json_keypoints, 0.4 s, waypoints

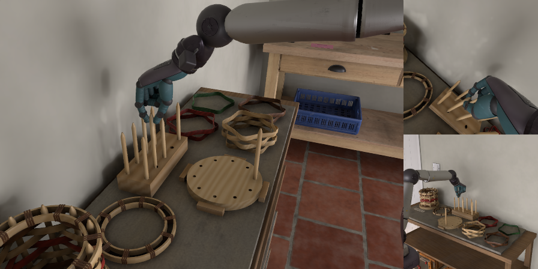R 712 86 187, 7 1 -100, 99 16 7, 0, tips 21 42 123, 21 63 125, 6 35 74, -9 33 67, -20 34 60. Base. Camera 390 637 525, 31 -80 -52, -93 -36 1
{"arm": {"points": [703.0, 85.0, 306.5, 701.7, 84.8, 186.1, 721.4, 87.9, 187.5], "thumb": [20.9, 42.0, 123.5], "index": [21.4, 62.6, 125.3], "middle": [5.6, 34.9, 74.2], "ring": [-9.3, 32.7, 67.3], "little": [-19.9, 34.1, 60.5]}, "base": [0.0, 0.0, 0.000]}

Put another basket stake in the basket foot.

{"arm": {"points": [541.8, 60.5, 323.9, 540.5, 60.3, 203.5, 560.2, 63.4, 204.9], "thumb": [21.8, 47.6, 121.8], "index": [21.4, 57.5, 123.9], "middle": [5.6, 34.9, 74.1], "ring": [-9.5, 32.7, 67.4], "little": [-19.3, 34.2, 60.3]}, "base": [0.1, 0.0, 0.000]}
